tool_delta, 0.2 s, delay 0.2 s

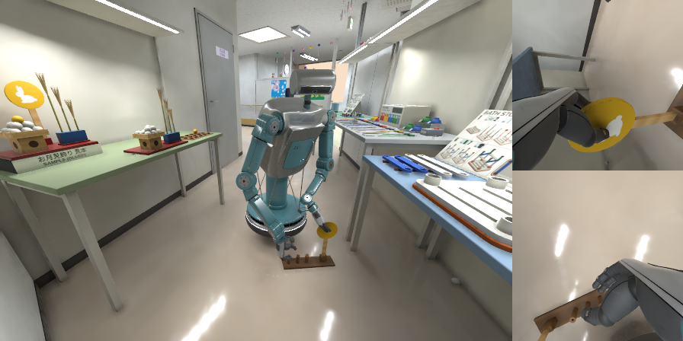R 188 805 790, 75 56 36, -50 83 -25, 40, tips 15 19 124, 21 74 126, 4 74 125. L 429 766 935, 64 77 -1, -3 4 100, 5, tips 15 -35 125, 21 -55 125, 4 -55 125. Base. Camera 1036, -1 37 93, 100 1 0

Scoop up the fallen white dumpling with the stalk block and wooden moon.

R500500500500500500499t500500500i500500500m500500500 L500500500500500500495t502476490i499515493m501508496
